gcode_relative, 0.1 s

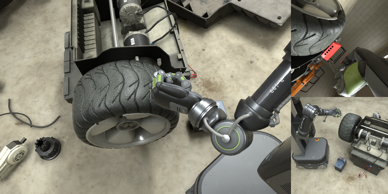R 412 97 653, 82 -57 -6, 57 82 -6, 2, tips 18 36 99, 22 58 95, 7 50 65, -12 47 59, -26 44 54. Camera 172 295 1119, 42 -23 -88, -63 -77 -10

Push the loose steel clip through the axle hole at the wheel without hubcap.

G91 G1 X-1.7 Y16.2 Z3.7 A-3.0 B-1.0 C2.6 S0.0
